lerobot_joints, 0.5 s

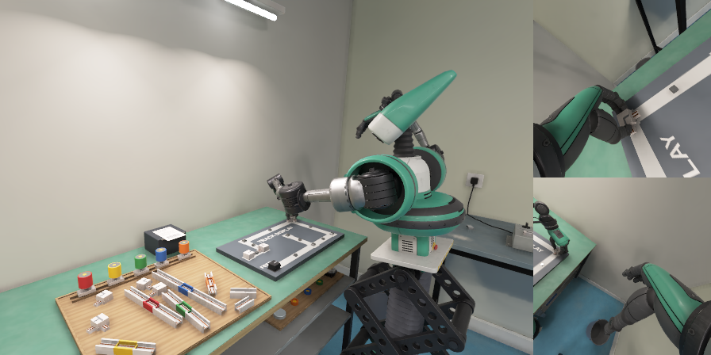R joints 131 88 -63 111 -81 112 -156, 328 -400 1266, 0 0 -100, 100 0 0, 96, tips 15 -12 123, 21 106 124, 4 106 125, -13 107 122, -28 104 102. L joints 79 4 -74 50 98 -67 -57, 560 -97 863, -2 -1 -100, 6 100 -1, 24, tips 16 -27 124, 24 -66 125, 6 -66 125, -10 -43 56, -22 -42 51. Torso joints 240. Base. Camera -229 1015 1351, 64 -74 -21, -75 -66 3
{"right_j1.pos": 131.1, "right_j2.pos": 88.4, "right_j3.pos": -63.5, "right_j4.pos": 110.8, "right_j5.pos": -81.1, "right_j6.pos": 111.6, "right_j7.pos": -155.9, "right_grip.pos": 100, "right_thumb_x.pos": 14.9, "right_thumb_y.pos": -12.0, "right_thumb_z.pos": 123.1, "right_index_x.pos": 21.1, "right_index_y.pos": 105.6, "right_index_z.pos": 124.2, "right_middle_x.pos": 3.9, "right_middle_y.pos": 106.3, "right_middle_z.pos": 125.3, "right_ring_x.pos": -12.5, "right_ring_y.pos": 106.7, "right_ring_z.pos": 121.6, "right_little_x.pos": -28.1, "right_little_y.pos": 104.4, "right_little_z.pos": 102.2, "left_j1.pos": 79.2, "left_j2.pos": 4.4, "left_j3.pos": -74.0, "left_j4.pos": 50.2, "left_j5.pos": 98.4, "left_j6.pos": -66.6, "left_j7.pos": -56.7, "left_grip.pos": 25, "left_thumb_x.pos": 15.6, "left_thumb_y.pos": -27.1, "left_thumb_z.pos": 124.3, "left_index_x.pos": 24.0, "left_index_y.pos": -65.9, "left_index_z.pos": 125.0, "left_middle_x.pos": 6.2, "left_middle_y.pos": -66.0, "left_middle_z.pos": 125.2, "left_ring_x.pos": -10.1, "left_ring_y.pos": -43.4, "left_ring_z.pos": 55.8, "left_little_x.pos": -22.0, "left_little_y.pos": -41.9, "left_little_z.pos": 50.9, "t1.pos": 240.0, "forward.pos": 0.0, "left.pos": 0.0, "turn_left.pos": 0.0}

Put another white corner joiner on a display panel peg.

{"right_j1.pos": 130.8, "right_j2.pos": 88.2, "right_j3.pos": -63.7, "right_j4.pos": 110.3, "right_j5.pos": -81.4, "right_j6.pos": 111.3, "right_j7.pos": -156.2, "right_grip.pos": 100, "right_thumb_x.pos": 14.9, "right_thumb_y.pos": -12.0, "right_thumb_z.pos": 123.1, "right_index_x.pos": 21.1, "right_index_y.pos": 105.6, "right_index_z.pos": 124.3, "right_middle_x.pos": 3.9, "right_middle_y.pos": 106.3, "right_middle_z.pos": 125.3, "right_ring_x.pos": -12.6, "right_ring_y.pos": 106.7, "right_ring_z.pos": 121.6, "right_little_x.pos": -28.2, "right_little_y.pos": 104.3, "right_little_z.pos": 102.2, "left_j1.pos": 77.2, "left_j2.pos": 2.7, "left_j3.pos": -74.0, "left_j4.pos": 46.4, "left_j5.pos": 97.9, "left_j6.pos": -65.6, "left_j7.pos": -59.8, "left_grip.pos": 9, "left_thumb_x.pos": 17.4, "left_thumb_y.pos": -55.1, "left_thumb_z.pos": 114.3, "left_index_x.pos": 21.8, "left_index_y.pos": -52.1, "left_index_z.pos": 121.1, "left_middle_x.pos": 6.1, "left_middle_y.pos": -52.7, "left_middle_z.pos": 119.9, "left_ring_x.pos": -10.3, "left_ring_y.pos": -43.7, "left_ring_z.pos": 55.6, "left_little_x.pos": -21.6, "left_little_y.pos": -41.9, "left_little_z.pos": 50.9, "t1.pos": 239.7, "forward.pos": 0.2, "left.pos": -0.1, "turn_left.pos": 0.0}
